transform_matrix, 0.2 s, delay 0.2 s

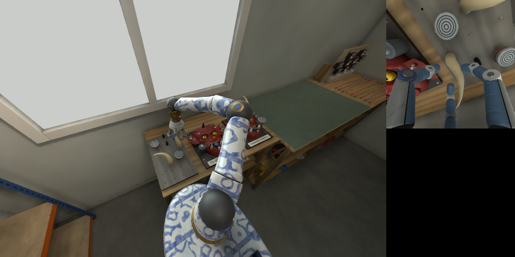R 532 -70 971, 0 0 -100, 88 47 0, 47, tips 0 -32 146, 27 16 146, -27 16 147. Base. Camera 10 112 1611, 60 -34 -72, -49 -87 0
matrix: -0.468 0.884 0.000 0.532 0.884 0.468 -0.003 -0.070 -0.002 -0.001 -1.000 0.971; gripper: 0.047; thumb: 0.000 -0.032 0.146; index: 0.027 0.016 0.146; middle: -0.027 0.016 0.147
base: 0.000 0.000 0.000

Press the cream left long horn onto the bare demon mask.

matrix: -0.468 0.884 0.002 0.532 0.884 0.468 -0.002 -0.070 -0.003 0.000 -1.000 0.909; thumb: 0.000 -0.031 0.146; index: 0.026 0.015 0.147; middle: -0.026 0.016 0.147
